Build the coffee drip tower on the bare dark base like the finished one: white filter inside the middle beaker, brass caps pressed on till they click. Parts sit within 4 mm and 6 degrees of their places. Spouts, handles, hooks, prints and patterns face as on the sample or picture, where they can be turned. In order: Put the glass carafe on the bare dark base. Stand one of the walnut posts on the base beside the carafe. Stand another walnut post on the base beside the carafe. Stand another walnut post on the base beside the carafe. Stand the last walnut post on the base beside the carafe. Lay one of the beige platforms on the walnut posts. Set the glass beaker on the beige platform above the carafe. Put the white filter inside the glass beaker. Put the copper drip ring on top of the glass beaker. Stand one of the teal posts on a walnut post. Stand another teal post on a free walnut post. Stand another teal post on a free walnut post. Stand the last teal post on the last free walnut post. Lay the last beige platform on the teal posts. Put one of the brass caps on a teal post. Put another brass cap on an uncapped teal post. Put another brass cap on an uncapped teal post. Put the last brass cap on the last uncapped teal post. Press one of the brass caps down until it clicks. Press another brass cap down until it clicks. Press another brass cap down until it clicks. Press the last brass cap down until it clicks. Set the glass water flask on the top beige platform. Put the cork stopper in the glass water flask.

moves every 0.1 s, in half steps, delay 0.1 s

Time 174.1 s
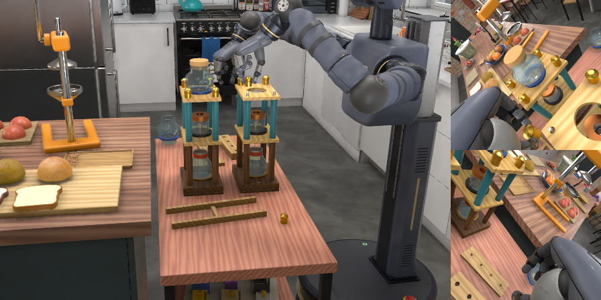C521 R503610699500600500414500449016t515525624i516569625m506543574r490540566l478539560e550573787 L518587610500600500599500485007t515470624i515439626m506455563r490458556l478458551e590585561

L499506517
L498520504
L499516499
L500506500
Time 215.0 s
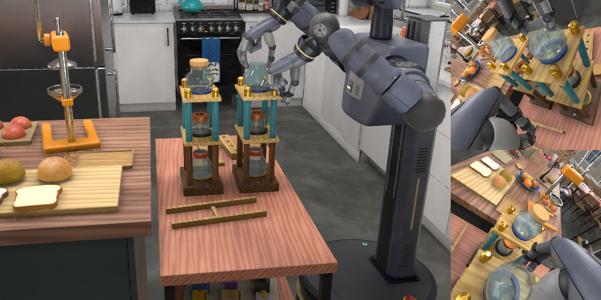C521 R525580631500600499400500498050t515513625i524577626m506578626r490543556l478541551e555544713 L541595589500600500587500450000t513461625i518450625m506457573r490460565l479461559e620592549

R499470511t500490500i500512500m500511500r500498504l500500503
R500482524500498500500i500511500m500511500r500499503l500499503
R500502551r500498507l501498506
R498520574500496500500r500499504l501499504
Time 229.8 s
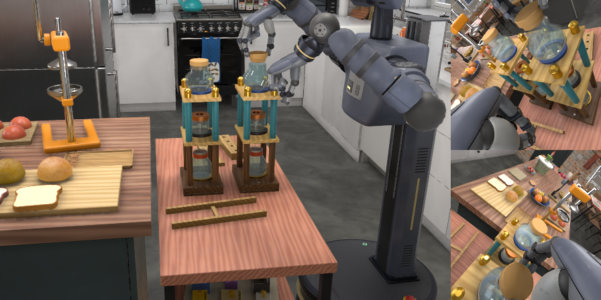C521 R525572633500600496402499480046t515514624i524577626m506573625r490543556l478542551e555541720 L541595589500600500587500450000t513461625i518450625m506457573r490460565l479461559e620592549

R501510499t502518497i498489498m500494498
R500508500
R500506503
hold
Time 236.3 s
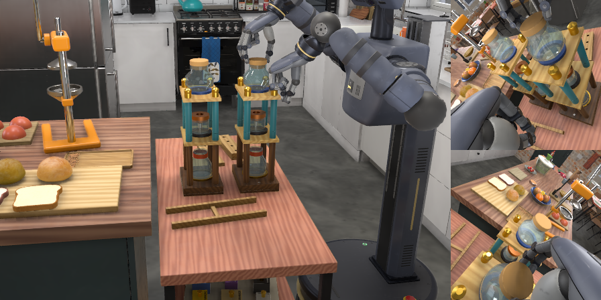C521 R525577633500600493402498480044t516516624i525577625m506572625r490543556l478542551e552543721 L542595589500600500587500450000t513461625i518450625m506457573r490460565l479461559e620592549

R501500499
R501500499
hold
R500500500
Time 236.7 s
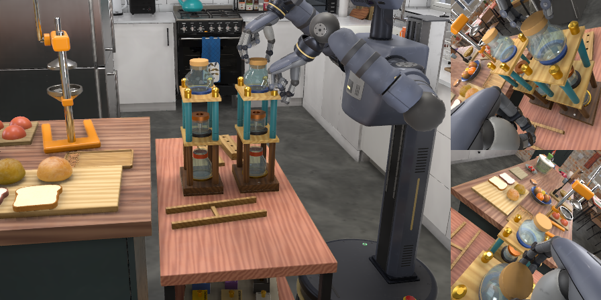C521 R525577633500600494402499480044t515516624i525577626m506572625r490543556l478542551e553543721 L541595589500600500587500450000t513461625i518450625m506457573r490460565l479461559e620592549

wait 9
R500498500t504535490i497481496m499483494 Lt501498499
Rt501513498i499493499m500494498 Lt501511502i499484504m500500501
Rt500499500i500501500m500501500 Lt500535502i497459503
R501494501t500498500i500502500m501502500 Lt501549498i498451499r500500501
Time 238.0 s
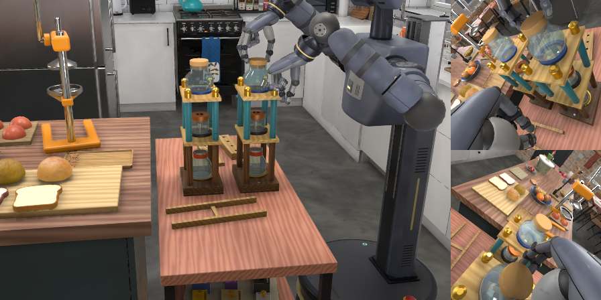C521 R525577633500600494402499480046t515514624i525577626m506573625r490543556l478542551e553543721 L541595589500600500587500450002t514467626i518443627m506457573r490460565l479461559e620592549

R501480501t500498500i500503500m500503500 Lt501540496i499458495
R500466503t500497500i500504500m500504500
R496458514t500491500i500511500m500512500r500500503l500498503
R491458529t500485500i499518500m500519500r500499504l501497505
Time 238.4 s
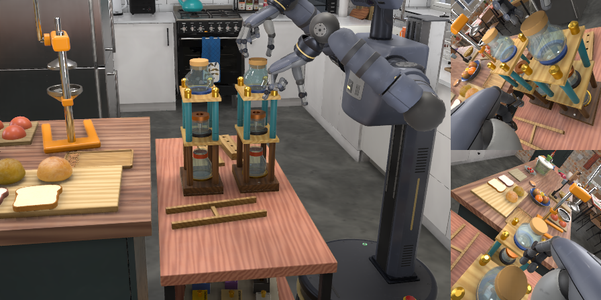C521 R525573633500600494402499480052t515512624i525580626m506576625r490543556l478542551e554541721 L541595589500600500587500450070t515511623i516397625m506457574r490460566l479461559e620592549

R483466556t500480499i499522499m500524500r500498507l500499503 Li499500500
R477478579t500483498m500520499r500499504l501499505
R474488588m500512499r500501503e491496580 Lt500499500
R475496584t500497499r500500502l501499504
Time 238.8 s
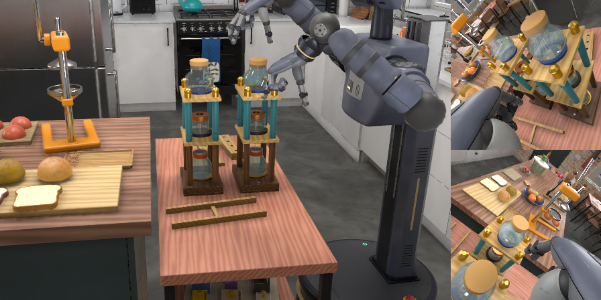C521 R521565647500600494402498480096t515489623i524605625m506604625r490541562l479540556e553539730 L541595589500600500587500450073t515513623i515394623m506457574r490460566l479461559e620592549

R484500563i499501500r500500502l500500502
R489502539
R495500518r500499501
R498500504r500499501
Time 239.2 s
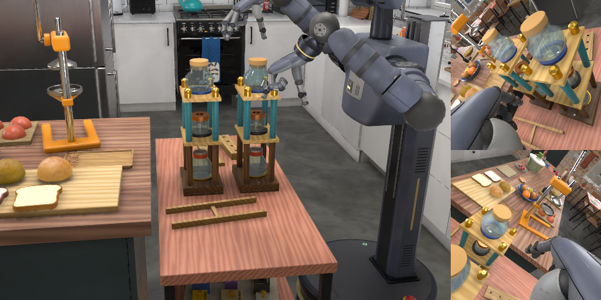C521 R517565659500600494402498480096t515488623i524605624m506606625r490541565l478539559e552540744 L541595589500600500587500450072t515512623i515394624m506457574r490460566l479461559e620592549

R500500500
Rr500500501
hold
hold
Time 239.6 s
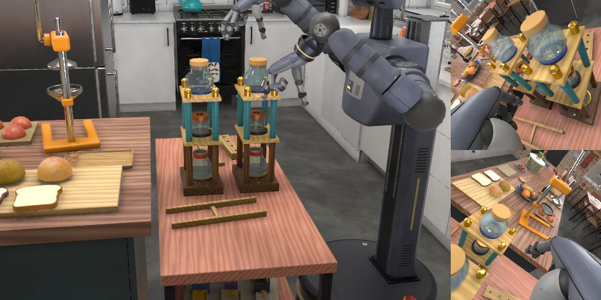C521 R517565659500600494402499480096t515488623i523605625m506606625r490540566l478539559e552540744 L541595589500600500587500450072t515512623i515394624m506457574r490460566l479461559e620592549

hold
hold
hold
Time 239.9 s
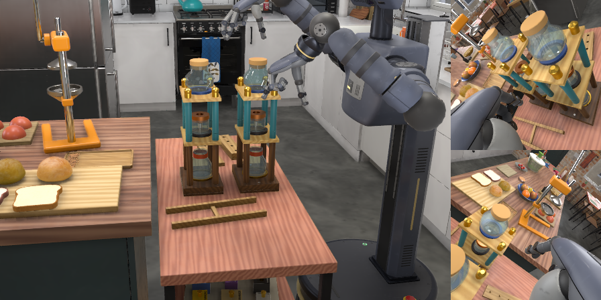C521 R517565659500600494402499480096t515488623i523605625m506606625r490540566l478539559e552540744 L541595589500600500587500450072t515512623i515394624m506457574r490460566l479461559e620592549

hold
hold
hold
hold
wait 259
done
